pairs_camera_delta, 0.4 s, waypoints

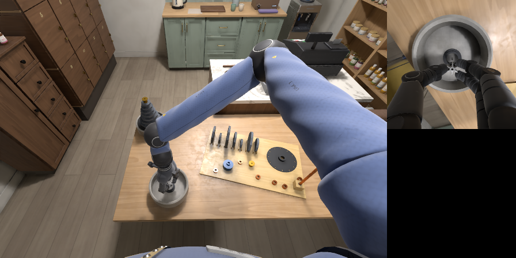R -118 266 871, 0 64 77, 41 -70 58, 16, tips 0 -19 176, 15 19 178, -15 19 178. Base. Head 0 50. Camera 1729, 0 -64 -77

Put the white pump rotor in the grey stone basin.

position x=-1 y=+1 z=+2 rotation rx=+0.0 ry=+0.0 rz=+0.1 grip=-14 thumb thumb_x=+0 thumb_y=+9 thumb_z=-3 index index_x=+0 index_y=-6 index_z=-3 middle middle_x=+0 middle_y=-8 middle_z=-3 | base forward=+0 left=+0 turn_left=+0.0
